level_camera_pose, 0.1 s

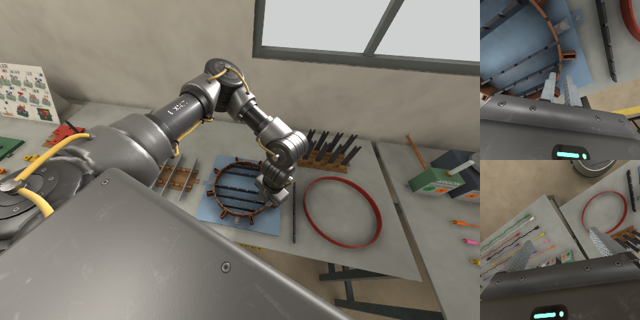R 596 231 6, 0 100 0, -87 0 50, 110. L 103 598 259, -1 100 0, 64 1 -77, 18. Base. Head 30 53. Camera 692, 0 80 60, 100 0 0
R649558252500600500413500550110 L526650315499600500564501423018 B500500500 E500500

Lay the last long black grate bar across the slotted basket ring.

L531650313499600500577501436018
